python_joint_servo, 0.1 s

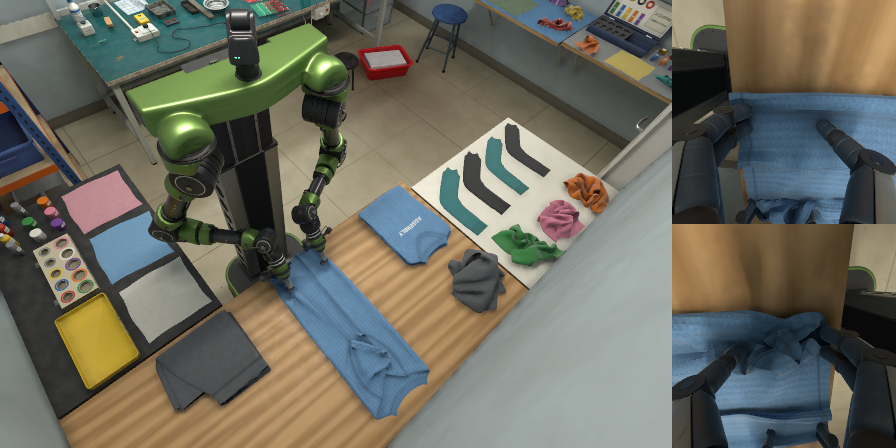R joints -44 -36 128 -28 -64 -132, 263 -111 800, -1 0 -100, -100 -3 1, 82, tips 0 -52 145, 12 48 147, -12 48 147. L joints -57 -30 125 -34 -75 -118, 251 65 800, -1 0 -100, 100 3 -1, 70, tips 0 45 145, 12 -42 146, -12 -42 146. Torso joints 633. Base. Camera 798 -391 2160, -38 39 -84, 63 77 7
right.servo_j([-0.764, -0.620, 2.233, -0.497, -1.115, -2.306])
right.gripper.move(0.082)
right.move_thumb(0.000, -0.052, 0.145)
right.move_index(0.012, 0.048, 0.147)
right.move_middle(-0.012, 0.048, 0.147)
left.servo_j([-0.998, -0.531, 2.187, -0.600, -1.301, -2.058])
left.gripper.move(0.070)
left.move_thumb(0.000, 0.045, 0.145)
left.move_index(0.012, -0.042, 0.146)
left.move_middle(-0.012, -0.042, 0.146)
torso.move(0.633)
base.move(0.000, 0.000, 0.000)

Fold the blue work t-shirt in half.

right.servo_j([-0.814, -0.645, 2.241, -0.517, -1.130, -2.252])
right.gripper.move(0.079)
right.move_thumb(0.000, -0.049, 0.145)
left.servo_j([-1.061, -0.549, 2.194, -0.620, -1.329, -2.000])
left.gripper.move(0.071)
left.move_thumb(0.000, 0.044, 0.145)
left.move_index(0.012, -0.044, 0.146)
left.move_middle(-0.012, -0.044, 0.147)
